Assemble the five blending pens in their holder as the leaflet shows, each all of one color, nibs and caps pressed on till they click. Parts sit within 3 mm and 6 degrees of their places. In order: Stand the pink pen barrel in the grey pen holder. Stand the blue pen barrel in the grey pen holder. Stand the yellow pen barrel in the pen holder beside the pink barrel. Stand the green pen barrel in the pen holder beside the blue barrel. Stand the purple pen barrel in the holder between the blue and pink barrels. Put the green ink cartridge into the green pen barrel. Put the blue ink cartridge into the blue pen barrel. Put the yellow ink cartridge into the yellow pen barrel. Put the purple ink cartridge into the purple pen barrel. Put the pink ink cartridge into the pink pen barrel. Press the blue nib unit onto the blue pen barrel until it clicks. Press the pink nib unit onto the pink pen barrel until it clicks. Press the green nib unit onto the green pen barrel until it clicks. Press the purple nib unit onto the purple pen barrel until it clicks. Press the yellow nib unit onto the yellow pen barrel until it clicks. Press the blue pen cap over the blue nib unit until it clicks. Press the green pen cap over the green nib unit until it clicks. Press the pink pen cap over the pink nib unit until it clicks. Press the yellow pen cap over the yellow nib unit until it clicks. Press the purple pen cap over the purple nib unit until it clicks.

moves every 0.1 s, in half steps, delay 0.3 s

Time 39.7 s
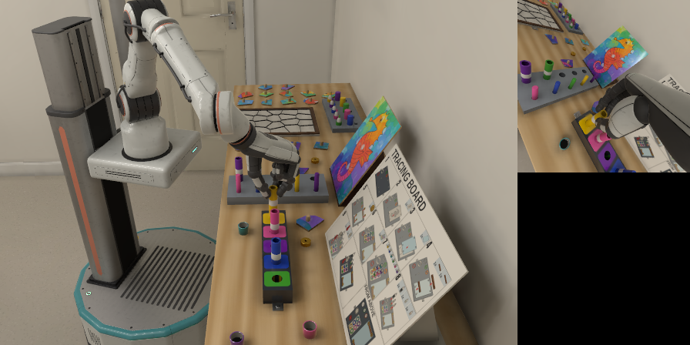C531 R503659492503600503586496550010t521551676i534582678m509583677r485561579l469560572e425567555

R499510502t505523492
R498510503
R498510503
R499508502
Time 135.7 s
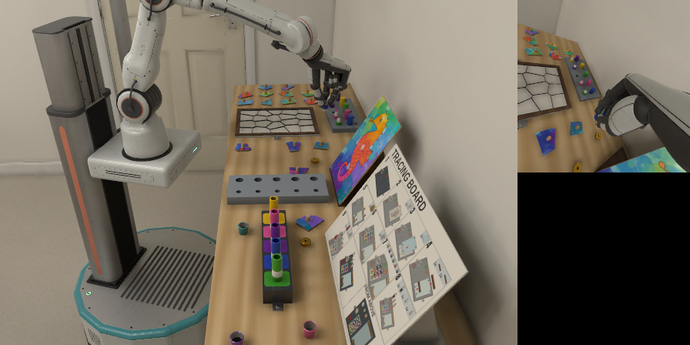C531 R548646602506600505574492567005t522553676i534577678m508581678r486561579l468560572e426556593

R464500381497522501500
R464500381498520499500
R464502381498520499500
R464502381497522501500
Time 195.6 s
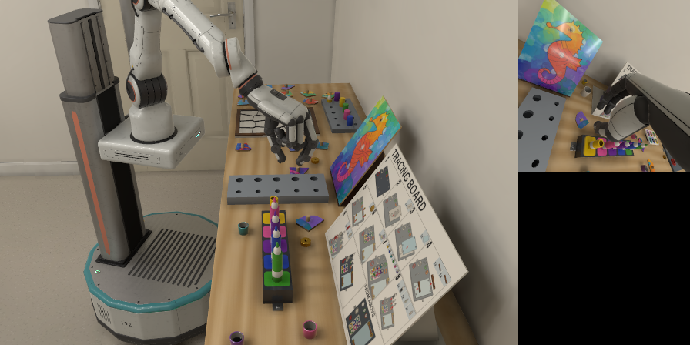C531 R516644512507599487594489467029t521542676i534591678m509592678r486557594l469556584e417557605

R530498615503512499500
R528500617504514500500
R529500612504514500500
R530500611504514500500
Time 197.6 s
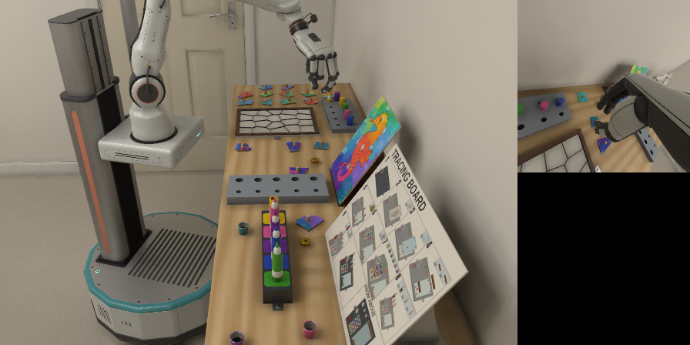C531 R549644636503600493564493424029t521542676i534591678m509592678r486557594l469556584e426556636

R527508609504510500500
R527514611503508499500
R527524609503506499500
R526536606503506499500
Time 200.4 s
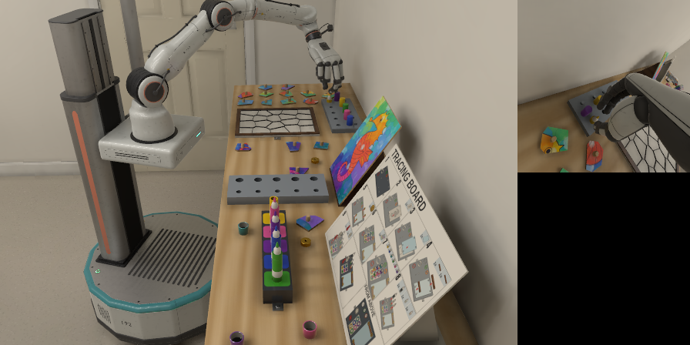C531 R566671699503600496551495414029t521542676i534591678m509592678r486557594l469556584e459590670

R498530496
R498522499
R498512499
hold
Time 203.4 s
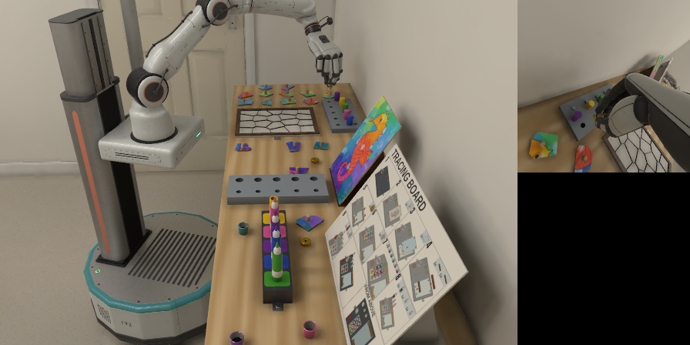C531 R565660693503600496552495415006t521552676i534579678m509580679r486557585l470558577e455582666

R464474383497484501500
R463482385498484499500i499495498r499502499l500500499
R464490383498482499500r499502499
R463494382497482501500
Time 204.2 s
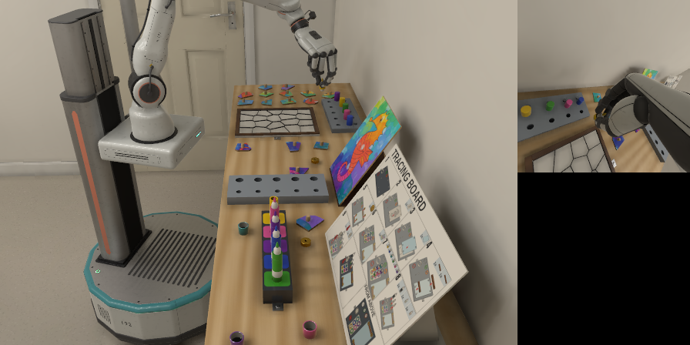C531 R551646647504600496570494429005t521552676i534578678m508579678r486561580l469559572e426556638

R463498382498478499500
R462498380497480498500
R464496388497480498500
R468496397497482498500
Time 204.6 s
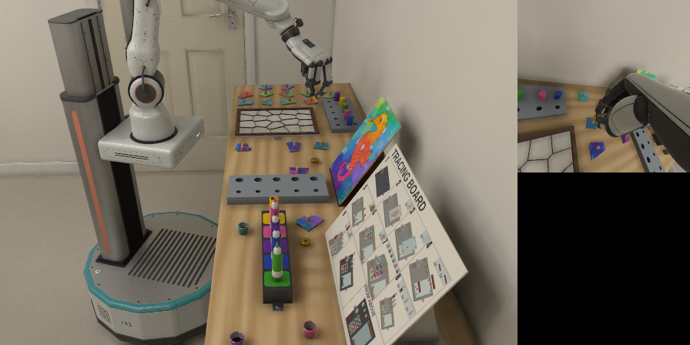C531 R543646622505600496581493442005t521552676i534578678m508579678r485561580l469559572e411552630

R469496405497482498500
R471498411497484501500
R474498418498486499500
R476498421498486499500
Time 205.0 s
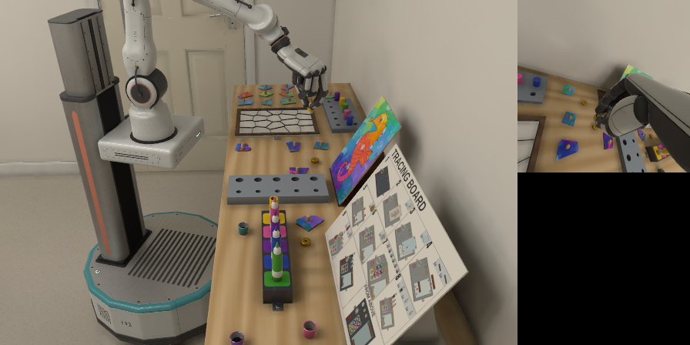C531 R535646598507600496589492455005t521553676i534579678m508579678r485561580l469559572e403551628

R474498420498486499500
R474498420498486499500
R472500416498484499500
R470500408497484501500
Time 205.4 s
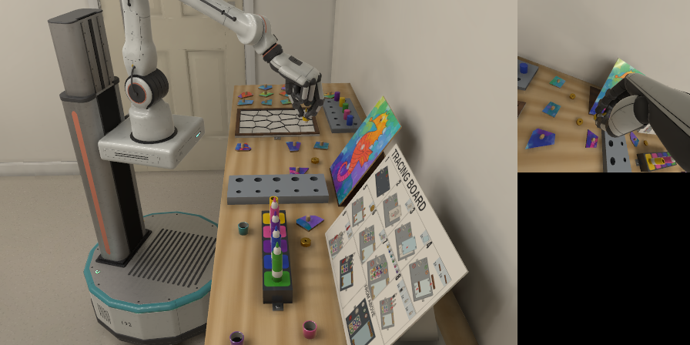C531 R530646580508600496594491466005t521553676i534579678m508579678r485561580l469559572e402551627

R468500397497482501500
R466500389498482499500
R465500386498482499500
R463500385498484499500
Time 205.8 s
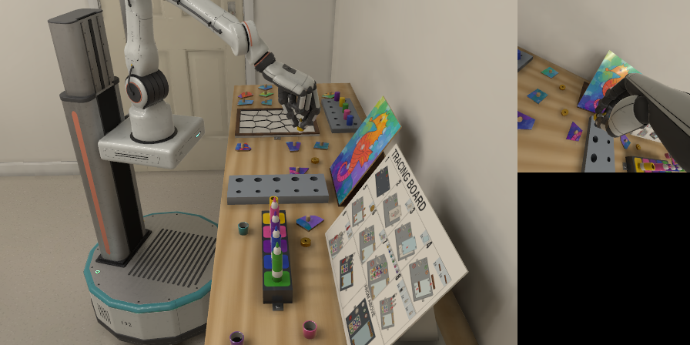C531 R524645561509600497597490477005t521553676i534579678m508579678r485561580l469559572e406552624

R462500384498486499500
R462502384498486499500
R462504384498488499500
R463508385497492501500
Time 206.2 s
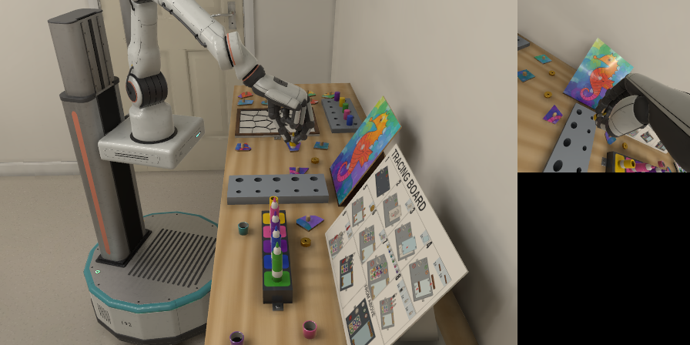C531 R517645537511599498599489490005t521553676i534579678m508579678r485561580l469559572e413554612

R464510388497494501500
R469514403
R474518420
R484516450t500507498i498495498
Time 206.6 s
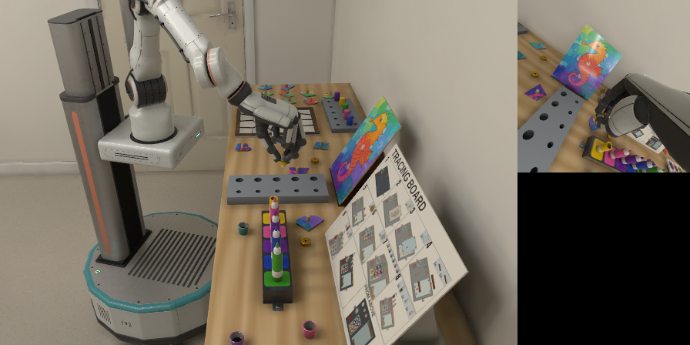C531 R509646512512599498599488499005t521553676i534579678m508579678r485561580l469559572e418561595

R492516476
R497510493
R498504499t501505499i499496499m500497499
hold
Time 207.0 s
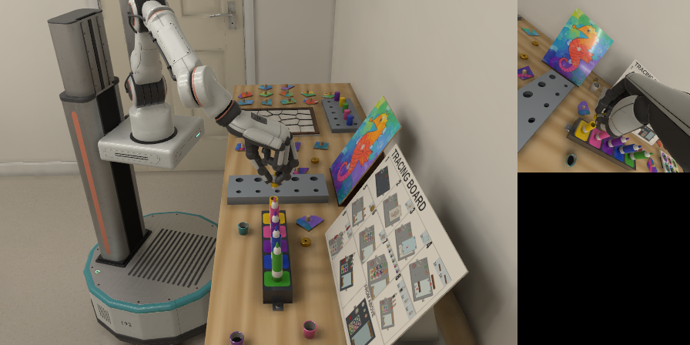C531 R504650494511599499599489501005t521553676i534579678m508579678r485561580l469559572e421568581

hold
Rl501500501
hold
hold
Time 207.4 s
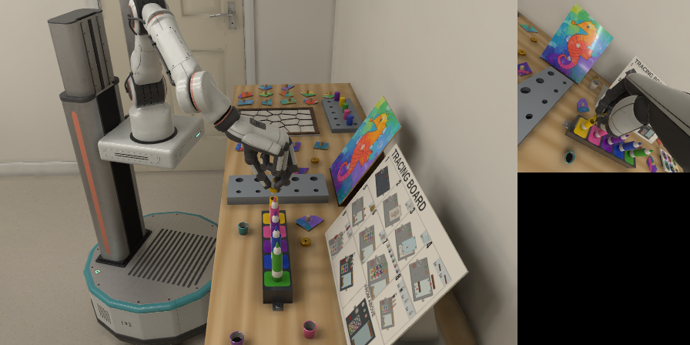C531 R503652492511599498599489500005t521552676i533579678m508579678r485561580l469559572e421569580

hold
hold
R500498504
R499498506
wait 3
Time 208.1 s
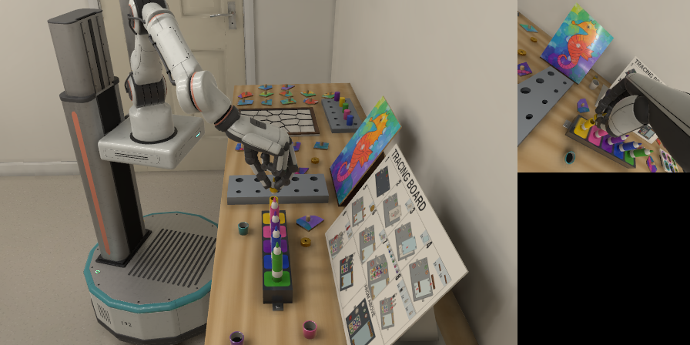C531 R503652493511599498599489500005t521552676i533579678m508579678r485561580l469559573e421569580

R500506504491500504500
R500514507481500507500
R502514508485500505500
R500512504t501507498
R499514502t500506498
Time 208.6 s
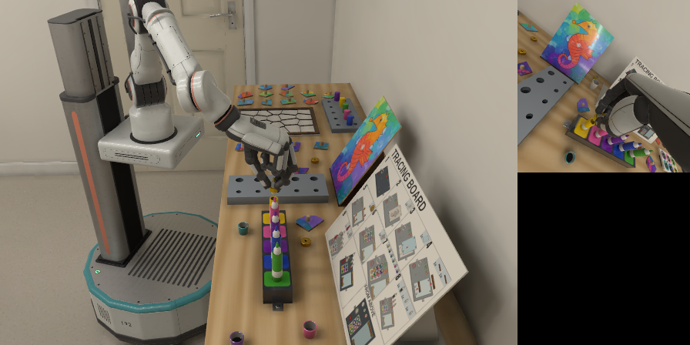C531 R503653493510599495599490501005t521552676i533579678m508579678r485561580l469559573e421568582

R499516502t500505498
R498516503
R496516502
R496518502
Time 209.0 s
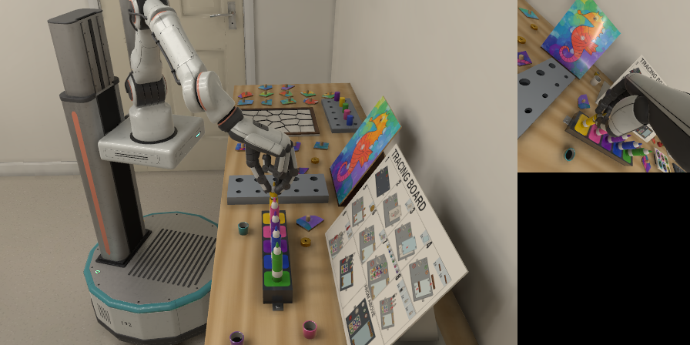C531 R503656493508599489600492501005t521552676i533579678m508579678r485561580l469559573e421567584

R496524502t501507498
R494530501t502508498m500496498
R494534501t502508498
R496534502l500500499
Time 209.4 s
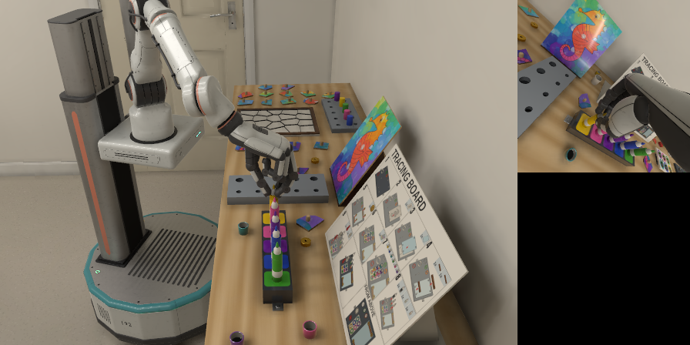C531 R503658493509599489600491501005t520552676i533578678m508579678r485561580l469559573e421567583

Rm500495498
hold
hold
R499516502t501504499i500498499m500497499
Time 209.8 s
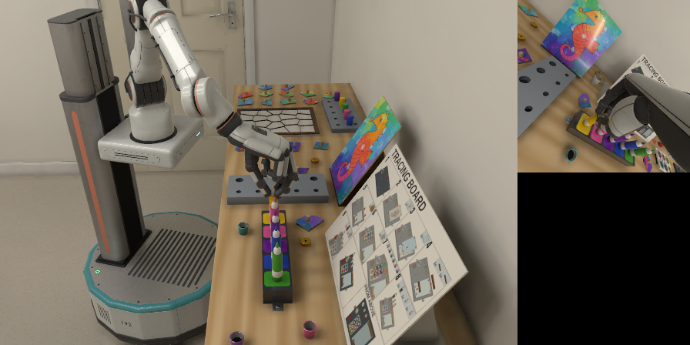C531 R503659493510599488600490501005t520553676i533578678m508579678r485561580l468559572e421567583

R501502503t501500500i500499500m500499500
R502500501t500499500i500501500m500501500
Rt500498500i500502500m500502500
Rt500498500i500503500m500503500
Rt500497500i500503500m500503500
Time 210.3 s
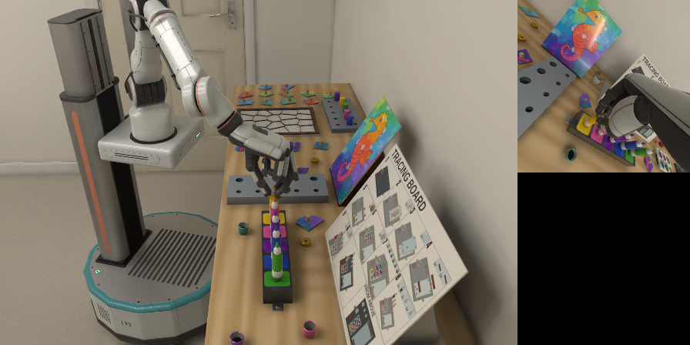C531 R503658494509599489600491501006t520552676i534578678m508579679r485561580l468559572e421567584

Rt501490500i500512500m500511499r500497504l501498505
R499498502t501490500i500515500m500511499r501495505
R499484502t501493501i500510501m500507500r500498508l501497508
R500466504t501499501i500502501r500499506l500499505
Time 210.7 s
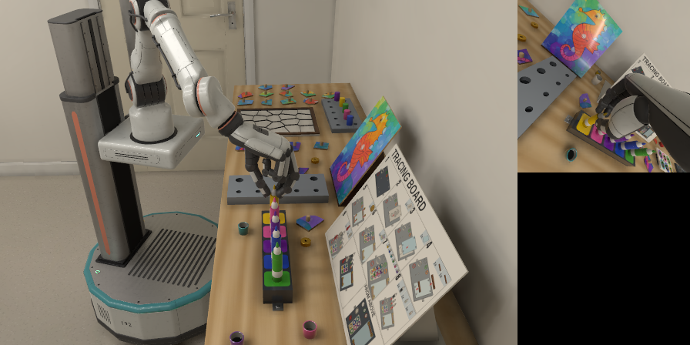C531 R503659493508599489600492501012t519549676i533581678m508583678r485561580l468559572e421567583

R503448518i500498500r500499505l500500504
R512442538m501500500r500500503l501500502
R522448566r500500503l501500502
R534464589r500500503l501500502
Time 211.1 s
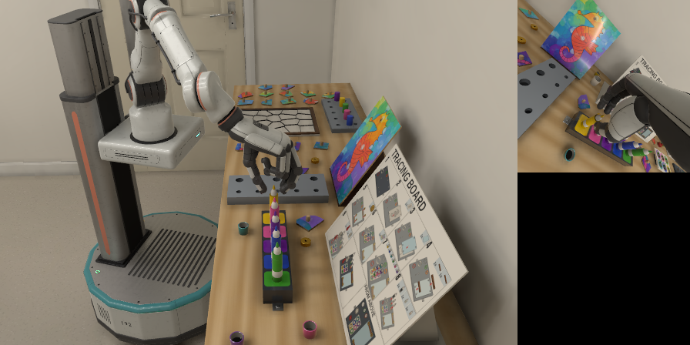C531 R503654494508599489600492501030t521541677i533593678m508592678r486557589l469556580e421567584

R537478599r500500503l500500502
R538486602502500501500r500501502
R538490602l501499501
R540492603l501499501
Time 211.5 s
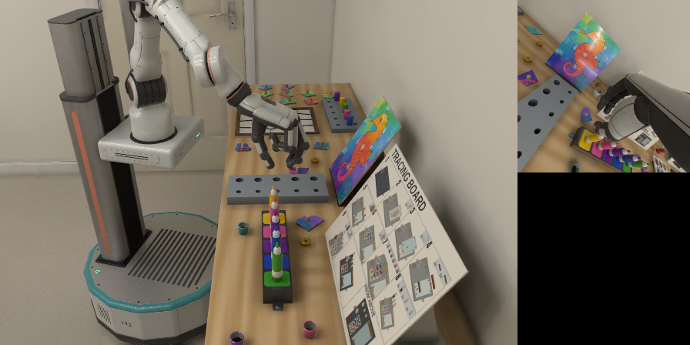C531 R509645509508599489600492501029t521542677i533591678m509592678r486556592l469556583e419561594

R537494603504498500500
R536496600
R538498602
R540498603503500499500
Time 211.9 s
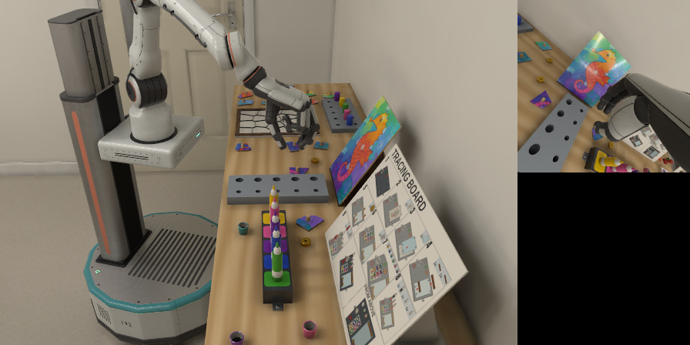C531 R518644531507599489600493501029t521542677i533591678m509592678r486557594l470556585e416556607

R538498602504500500500
R538498602
R538498602503498499500
R537498599503498499500
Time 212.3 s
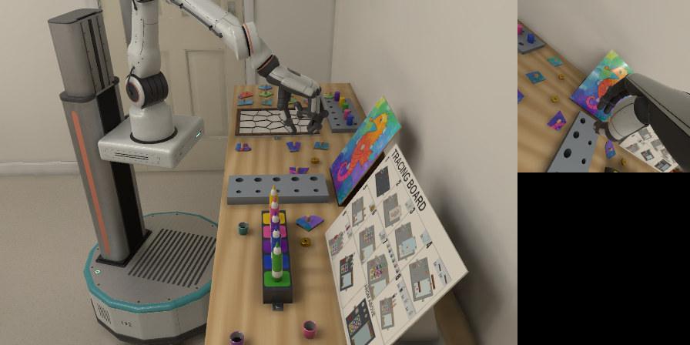C531 R526643552507599491600493501029t521542677i533591678m509592678r486557594l470555585e413553616

R533500591504500500500
R528498576
R518498554
R512498533
